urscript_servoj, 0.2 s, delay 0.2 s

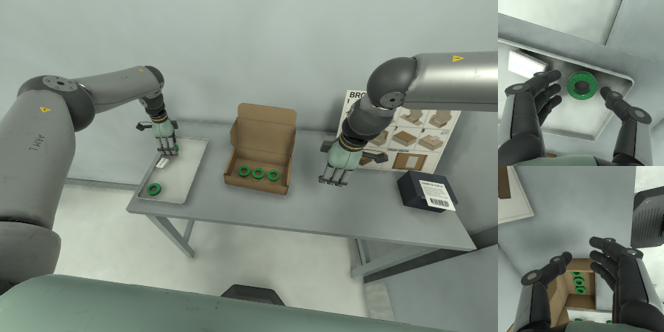R joints 119 39 -118 118 -70 7 -7, 504 -194 156, 14 -2 -99, -98 12 -14, 27, tips 0 -23 145, 23 22 146, 0 21 146, -23 21 147. L joints 94 29 -127 45 -67 26 -59, 669 408 28, -1 1 -100, 98 19 0, 62, tips 0 40 145, 23 -38 146, 0 -40 146, -23 -39 146. Torso joints 699. Base. Camera 132 10 619, 62 7 -78, 12 -99 0
servoj([2.0823, 0.6794, -2.0660, 2.0616, -1.2265, 0.1243, -0.1152]) # right
rq_move(201) # right
set_thumb([0.000, -0.023, 0.145]) # right
set_index([0.023, 0.022, 0.146]) # right
set_middle([0.000, 0.021, 0.146]) # right
set_ring([-0.023, 0.021, 0.147]) # right
servoj([1.6460, 0.5138, -2.2143, 0.7805, -1.1684, 0.4569, -1.0378]) # left
rq_move(130) # left
set_thumb([0.000, 0.040, 0.145]) # left
set_index([0.023, -0.038, 0.146]) # left
set_middle([0.000, -0.040, 0.146]) # left
set_ring([-0.023, -0.039, 0.146]) # left
set_torso([0.699])
set_base([0.000, 0.000, 0.0000])

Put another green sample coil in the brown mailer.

rq_move(200) # right
set_index([0.023, 0.022, 0.147]) # right
set_middle([0.000, 0.022, 0.146]) # right
set_ring([-0.023, 0.022, 0.146]) # right
servoj([1.6342, 0.5136, -2.2127, 0.7783, -1.1566, 0.4515, -1.0337]) # left
rq_move(139) # left
set_thumb([0.000, 0.037, 0.145]) # left
set_index([0.023, -0.035, 0.146]) # left
set_middle([0.000, -0.036, 0.146]) # left
set_ring([-0.023, -0.035, 0.146]) # left
set_base([0.000, 0.000, 0.0003])
